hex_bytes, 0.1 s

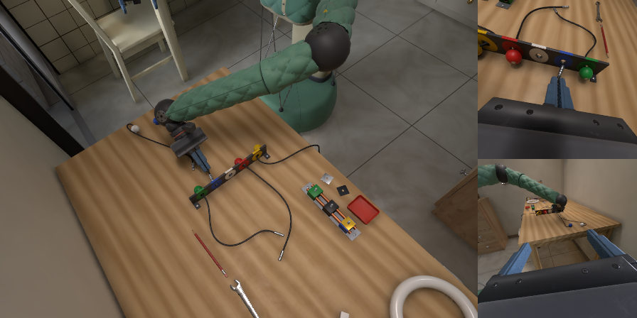R -458 694 1118, 35 15 -92, -91 -18 -38, 110. L -194 856 475, 49 60 -64, -79 0 -61, 3. Camera 1642, -9 86 50, 100 10 0

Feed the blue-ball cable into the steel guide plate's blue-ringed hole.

8008008018008008000008027F88008057FB7EDFFF
